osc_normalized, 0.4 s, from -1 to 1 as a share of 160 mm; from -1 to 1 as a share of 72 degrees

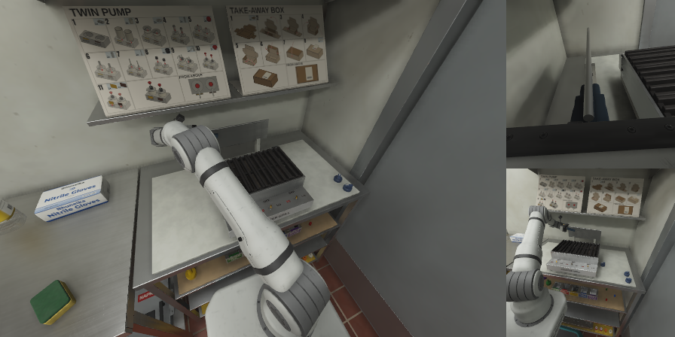R 714 42 1100, 4 -98 -20, -100 -3 -2, 2. Base. Camera 2 121 1542, 68 -25 -68, -35 -94 0

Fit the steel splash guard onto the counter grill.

[-0.267, -0.011, 0.067, -0.019, 0.001, 0.001, 1.00, 0.000, 0.000, 0.000]
